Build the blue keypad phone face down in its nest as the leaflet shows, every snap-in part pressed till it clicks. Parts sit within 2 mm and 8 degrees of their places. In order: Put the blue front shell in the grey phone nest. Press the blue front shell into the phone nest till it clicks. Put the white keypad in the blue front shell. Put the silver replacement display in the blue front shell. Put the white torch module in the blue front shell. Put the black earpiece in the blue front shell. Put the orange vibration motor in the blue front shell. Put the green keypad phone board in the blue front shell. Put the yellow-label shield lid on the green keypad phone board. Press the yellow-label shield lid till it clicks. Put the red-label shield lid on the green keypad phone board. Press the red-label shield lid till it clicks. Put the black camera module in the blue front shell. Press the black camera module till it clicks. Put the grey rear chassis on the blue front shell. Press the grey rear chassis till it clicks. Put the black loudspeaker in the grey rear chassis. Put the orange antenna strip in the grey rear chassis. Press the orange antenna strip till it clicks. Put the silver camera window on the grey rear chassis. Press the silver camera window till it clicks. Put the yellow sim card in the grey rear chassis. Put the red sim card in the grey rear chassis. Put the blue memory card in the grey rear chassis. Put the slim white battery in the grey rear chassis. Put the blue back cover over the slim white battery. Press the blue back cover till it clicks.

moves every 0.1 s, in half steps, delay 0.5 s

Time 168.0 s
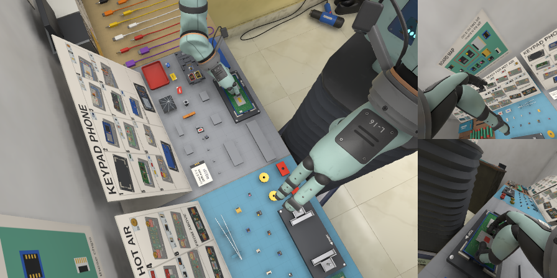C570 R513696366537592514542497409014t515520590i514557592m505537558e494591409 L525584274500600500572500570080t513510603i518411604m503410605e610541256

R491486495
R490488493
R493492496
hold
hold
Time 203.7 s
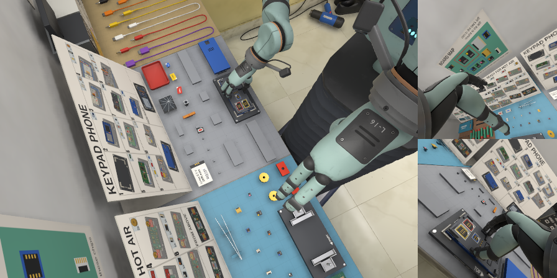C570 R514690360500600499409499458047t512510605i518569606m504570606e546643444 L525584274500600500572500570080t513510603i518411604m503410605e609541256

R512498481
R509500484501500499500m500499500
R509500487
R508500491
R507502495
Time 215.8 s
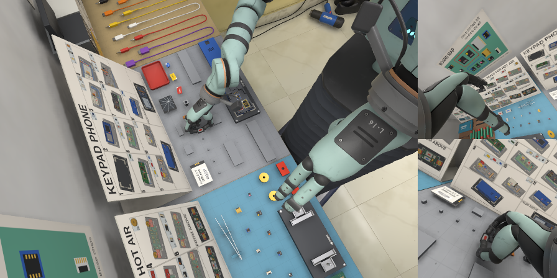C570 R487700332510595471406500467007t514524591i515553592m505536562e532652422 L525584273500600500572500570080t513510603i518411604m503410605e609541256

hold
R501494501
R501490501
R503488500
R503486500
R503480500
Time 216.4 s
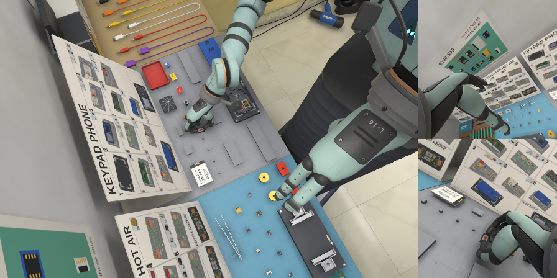C570 R487700332510595471406500467008t514524591i515552592m505536558e532652422 L525584273500600500572500570080t513510603i518411604m503410605e609541256

R503474500
R504470504
R510466512
R519472520500498500500e499482528
R524482530
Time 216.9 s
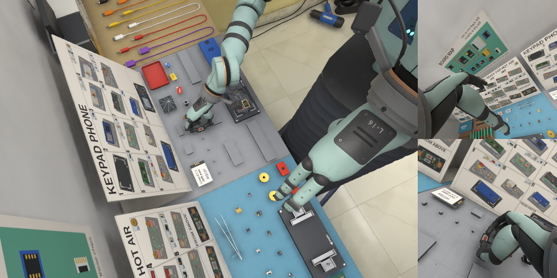C570 R487698332510595471406500467008t514524591i515552592m505536558e532651422 L525584273500600500572500570080t513510603i518411604m503410605e609541256

R529490537500496500500
R535496542
R544498553500496500500
R550496564500496500500
R551498566500496500500
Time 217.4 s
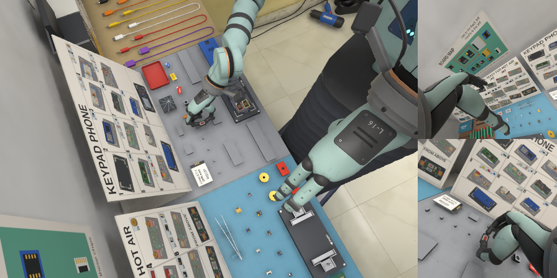C570 R489691335510595471406500466008t514524591i515552592m505536558e531649426 L525584273500600500572500570080t513510603i518411604m503410605e609541256

R548498563500494500500
R542498552
R533498541500498500500
R529502534499498499500
R526506531500496500500
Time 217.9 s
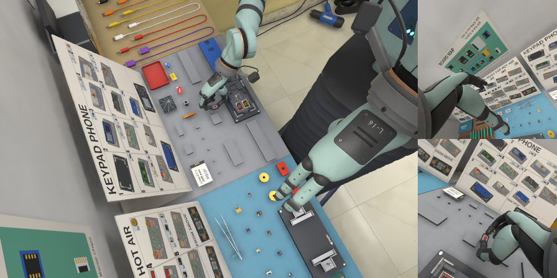C570 R499690348511595472407500463008t514524591i515552592m505536558e539642440 L525584273500600500572500570080t513510603i518411604m503410605e609541256

R520510523
R512512514
R507508507501500499500
hold
hold
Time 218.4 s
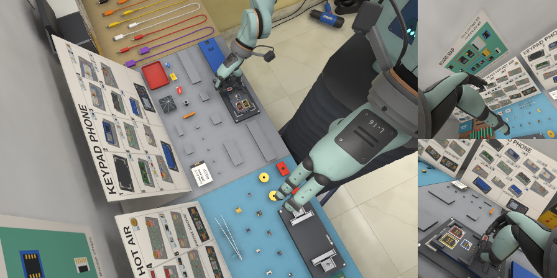C570 R509691362512595471408500460007t514524591i515552592m505536558e550633452 L525584273500600500572500570080t513510603i518411604m503410605e609541256

hold
hold
R501498499496502499500
R501500499494506497500
R501502501
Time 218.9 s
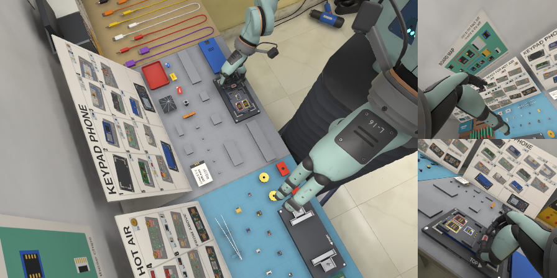C570 R512693366513595472409500459007t514524591i515552592m505536558e553632454 L525584274500600500572500570080t513510603i518411604m503410605e609541256

R501504501
R503504500
Rt501502499i500498499
R503500500t500501500i500499500
Rt500499500i500501500
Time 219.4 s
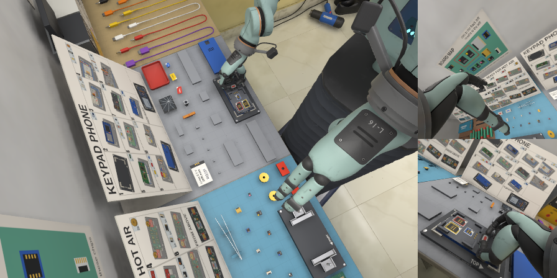C570 R512694365514594469408501461007t514524591i515552592m505536558e554632454 L525584273500600500572500570080t513510603i518411604m503410605e609541256

Rt500498500i500502500
Ri500503500
Rt499497500i499503500
Rt499496500i499504500
Rt499497500i499504500
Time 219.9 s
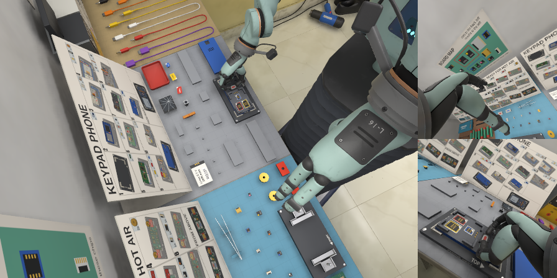C570 R512695365513594469408501461008t514524591i515552592m505536558e555633454 L525584273500600500572500570080t513510603i518411604m503410605e609541256

R500496500t500500501i499504500m500500501
R500490503t500501500i500501500m500500503
R499486507m500500504e491482510
R498486511
R496488513
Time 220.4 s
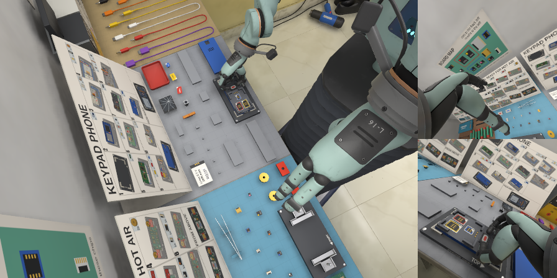C570 R512695365513594469408501461013t514520591i514556592m505536558e555633454 L525584273500600500572500570080t513510603i518411604m503410605e609541256

R499492510m500500501
hold
hold
hold
R491492492t500495500i499505500
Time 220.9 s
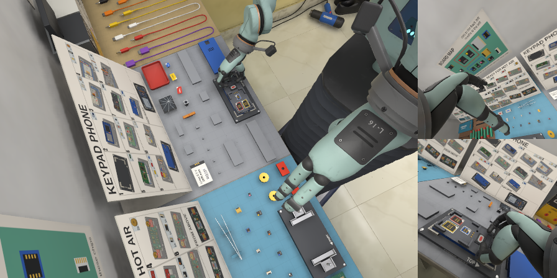C570 R511693367513594469408501461014t514521591i514558592m505536561e553630455 L525584273500600500572500570080t513510603i518411604m503410605e609541256

R479486484t499490501i499510500
R471488479500498500500t499491500
R463492472t499495500 L503498500
R450496463501498501500
R436496455501496501500
R425496448501496501500
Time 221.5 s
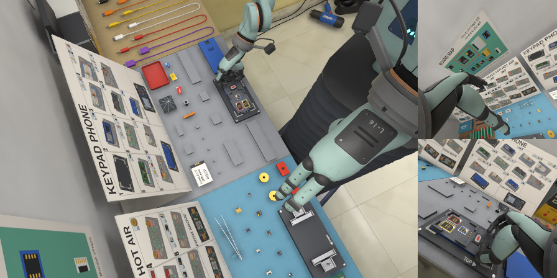C570 R510692367513594469408501461015t514520591i514559592m505536562e552629456 L525584273500600500572500570080t513510603i518411604m503410605e609541256

R422496446502496504500
R428498448
R441500457501498501500
R460510472
R479520484
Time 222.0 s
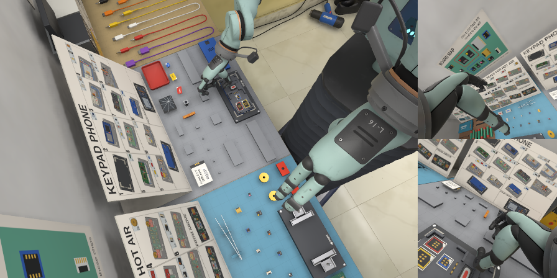C570 R497691359514594470409501459028t513512591i513568592m505536562e538631448 L525584274500600500572500570080t513510603i518411604m503410605e609541256

R493514493
hold
hold
hold
R507502490
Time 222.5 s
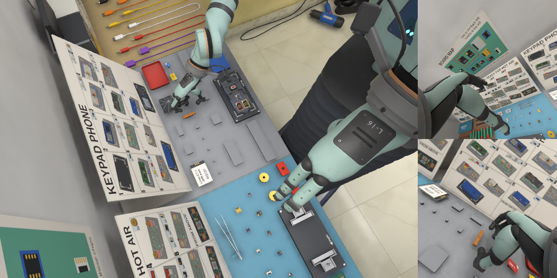C570 R478693346514595472410501457028t513512591i513568592m505536562e524635435 L525584273500600500572500570080t513510603i518411604m503410605e610541256

R510508483
R509508487
R506506497
R504504501
R504502501
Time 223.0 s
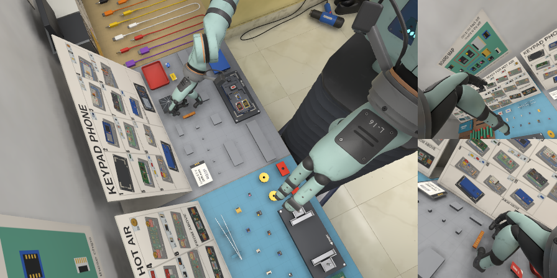C570 R477695346514595472410500457028t513512591i513568592m505536562e523636433 L525584274500600500572500570080t513510603i518411604m503410605e610541256

hold
hold
Rt501503500i500497500
Rt501506500i500495500
Ri500495500
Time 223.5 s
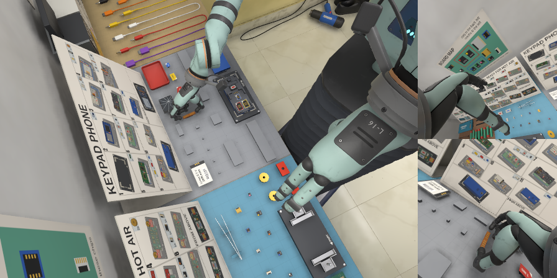C570 R478698343514595472410500457028t513512591i513568592m505536562e524639431 L525584273500600500572500570080t513510603i518411604m503410605e609541256

Ri501495500
Rt500497499i500499499
Rt500499499i501497499m500500499
Ri500498499m500500498
Rt500501500m500500497
Rt500502500i500498500
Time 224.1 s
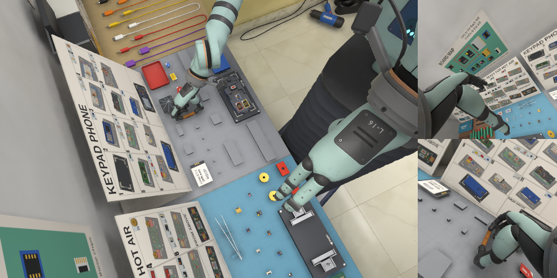C570 R478698343514595472410500457022t513516591i513564592m505536562e524639431 L525584273500600500572500570080t513510603i518411604m503410605e609541256

Rm500500498
Rm500500498
hold
R503490500i501497499
R503482500
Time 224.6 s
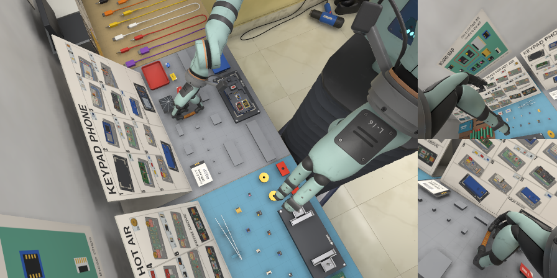C570 R478698343514595472410500457022t514514591i514562591m505536560e524639431 L525584273500600500572500570080t513510603i518411604m503410605e609541256

R504474501
R509470505
R518476513
R526484519
R531492523
R534494525
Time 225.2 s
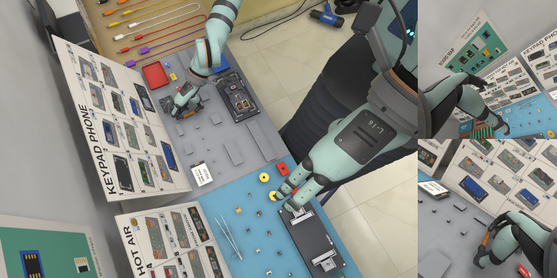C570 R478697343513595472410500457022t514515591i514562592m505536558e524639432 L525584273500600500572500570080t513510603i518411604m503410605e609541256

R543496531e526488531
R550498537500502500500e534486539
R560498547
R568498551
R560498547
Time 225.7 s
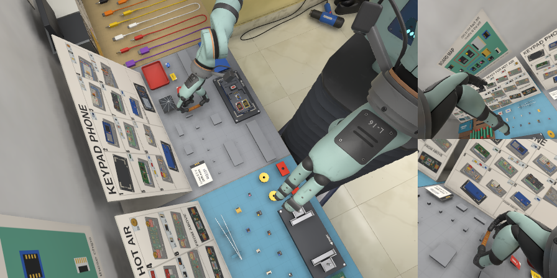C570 R483692347513595472410500457022t514515591i514562592m505536558e526636437 L525584274500600500572500570080t513510603i518411604m503410605e610541256

R550498537500502500500
R538498527
R529498521
R526500519
R525500517
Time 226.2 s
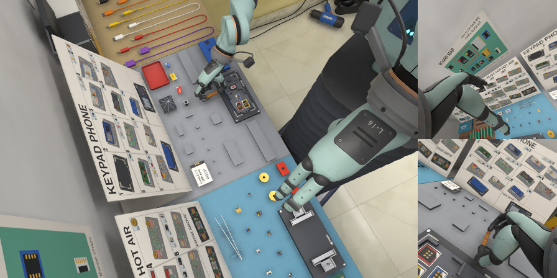C570 R497692358513595472409500458022t514515591i514562592m505536558e538632448 L525584274500600500572500570080t513510603i518411604m503410605e609541256

R519504515
R515506511
R510504507
hold
hold
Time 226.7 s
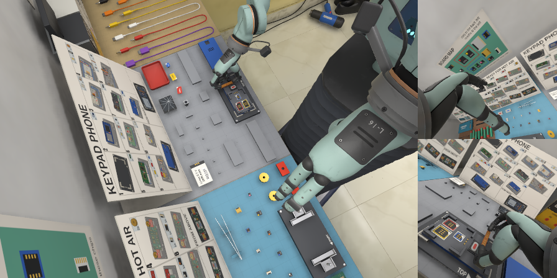C570 R507692366513595472409500459022t514515591i514562592m505536558e549629455 L525584273500600500572500570080t513510603i518411604m503410605e609541256

hold
hold
R503498500499502499500
R500500500496504496500
R500502500
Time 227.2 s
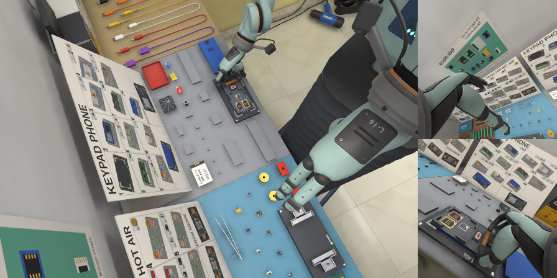C570 R510694369513595472409500459022t514515591i514562592m505536558e552628456 L525584273500600500572500570080t513510603i518411604m503410605e609541256

R503502500i500498499
Rt500501500i500499500
Rt500499500i500501500
Rt500498500i500502500
Rt500497500i500503500
Rt498497500i499504500m500500502
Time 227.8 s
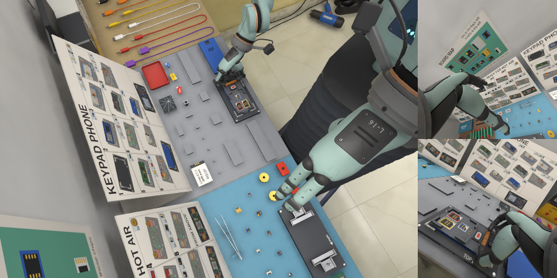C570 R510694369514594469408501460022t514515591i514562591m505536558e552629456 L525584274500600500572500570080t513510603i518411604m503410605e609541256

Rt499498500m500500503
Ri499502500m500500504
hold
R500492503
R498486509
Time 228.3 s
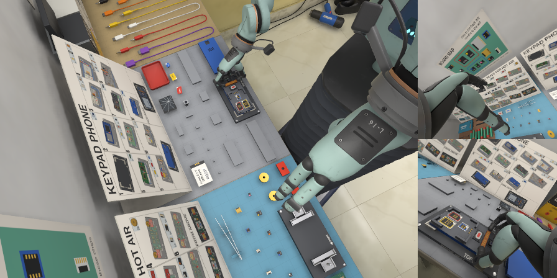C570 R510695369514594470408501460025t513512591i514565591m505536558e553629456 L525584273500600500572500570080t513510603i518411604m503410605e609541256

R498486511
R499488513
hold
R501496501
hold
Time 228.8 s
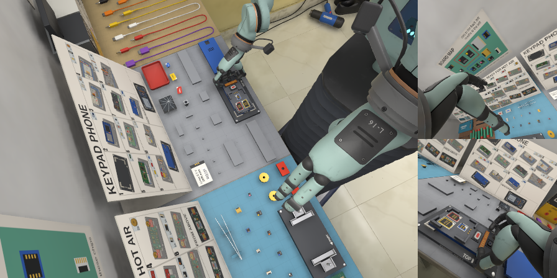C570 R510694369514594470408501460028t513511591i513567591m505536562e552628456 L525584273500600500572500570080t513510603i518411604m503410605e609541256

hold
R504498498506500503500t501506499i501495500
R506498497513500506500
R505498494520498510500i501495500
R505500491526498513500i500495500
R505500491528498514500t500501500i500496500e492534476
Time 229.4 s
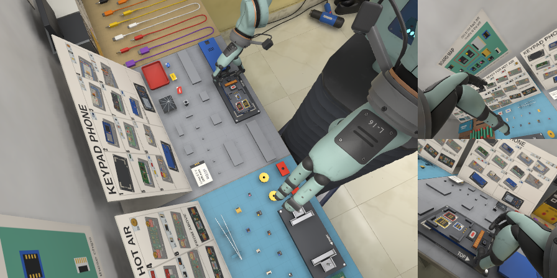C570 R509692371514594470408501460028t513511591i513567591m505536562e552625458 L525584274500600500572500570080t513510603i518411604m503410605e609541256

R507498493526498513500i500497500e492532476
R505498494520500510500t500502500e496528480
R504498496513500506500t501500500i500499500
R504502498t501503500i501496499m500500499
R503506500t500502500i500499500m500500501
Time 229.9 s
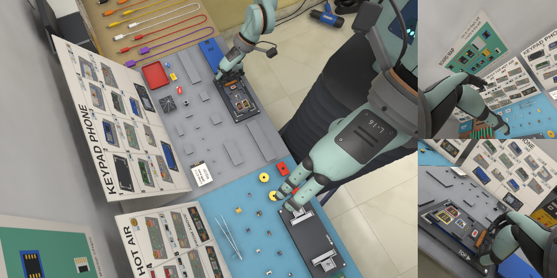C570 R510693370506599486409500460018t514517590i514560591m505536562e552630455 L525584274500600500572500570080t513510603i518411604m503410605e609541256

R503506500501500501500t500504499i500497499m500501500
R503506500t500501500i500502500m500500501
R503508500t500501500
R503512500t500500501i499503502
R503514500i499503502
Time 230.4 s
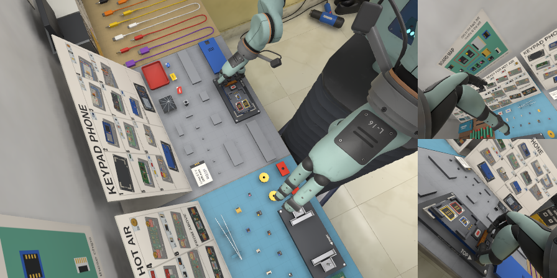C570 R510694370500600499409500459014t514519590i515556591m505536561e551636450 L525584273500600500572500570080t513510603i518411604m503410605e609541256

R501516499i499503503
R500518500t501499502i499503503
R500520500i499504504
R500522500t501498503
R500520500
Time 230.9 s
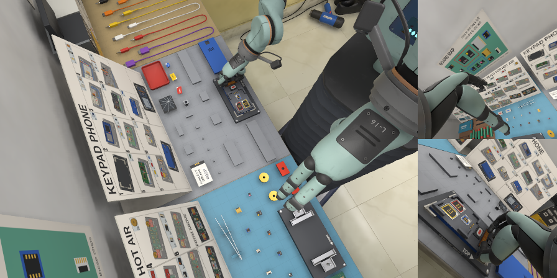C570 R510695370499600500409499459012t514522589i515556590m505536562e551637450 L525584274500600500572500570080t513510603i518411604m503410605e609541256

R500512500i499504505
R500504500t501495504i498507505
R500496500t501494504
R500490500t501493503i498509504
R499482507t500493502i498510503
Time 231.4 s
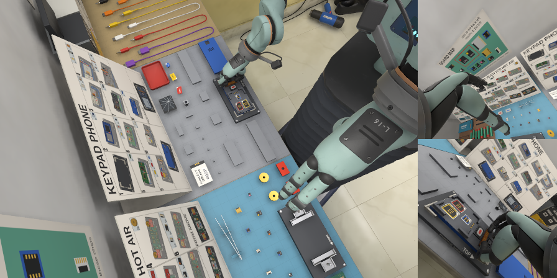C570 R510695370499600500409499459012t514522589i515557589m505536562e551638450 L526584274500600500572500570080t513510603i518411604m503410605e609541256

R496478513t500497500i499507501
R499482510t499501498i500499498
Ri501495497
hold
Rt500501499
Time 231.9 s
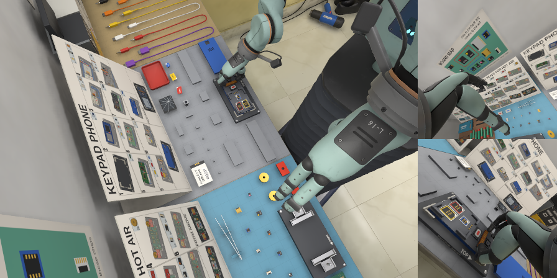C570 R510694370500600500409500459020t515517593i513563594m505536562e551637450 L525584273500600500572500570080t513510603i518411604m503410605e609541256

R500498497i500497499
R481498491494500497500t501506500i501495500
R461500483488500495500t501507500i501495500e461490492
R435500473485500492500t500503500i500495500
R413500464481500491500t500501500i500496500
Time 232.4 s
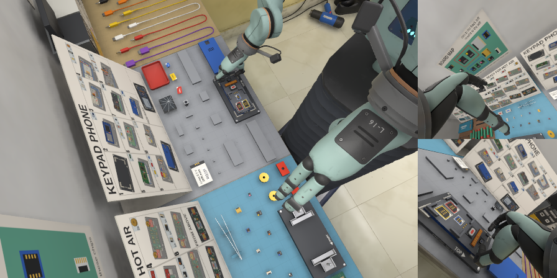C570 R509691371500600500409500459020t514516591i513563592m505536562e551634452 L525584274500600500572500570080t513510603i518411604m503410605e609541256

R406498461477500490500t500501500
R409498463477500490500t500502500
R426498471481500494500t500499499i500498499
R448498480487500496500t500502498i501495498m500500499
R462504485489500498500t500500499i500499500m500501500
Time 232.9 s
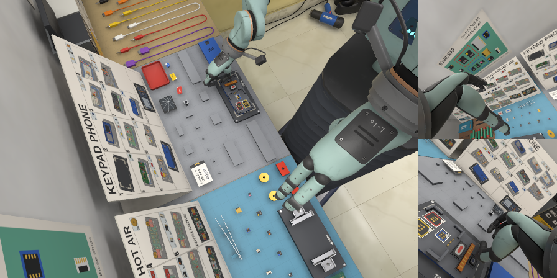C570 R498692366505600491409501459011t514522591i514556592m505536562e543633450 L525584274500600500572500570080t513510603i518411604m503410605e609541256

R473508489491500498500t500504499i500497499m500500499
R487506494t500501501i499502501m500500501
hold
hold
R503496500i500501500
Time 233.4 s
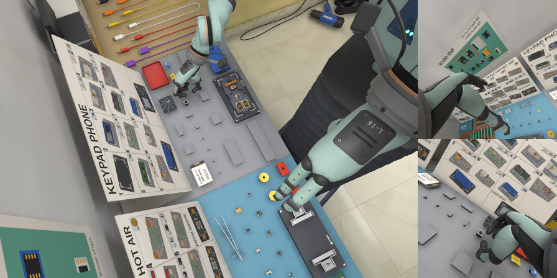C570 R477693358512596475409500459008t514524590i515552591m505536562e528631442 L525584273500600500572500570080t513510603i518411604m503410605e610541256

R504496498
R507502490
R509510484
R508510488
R506506497
R503502500
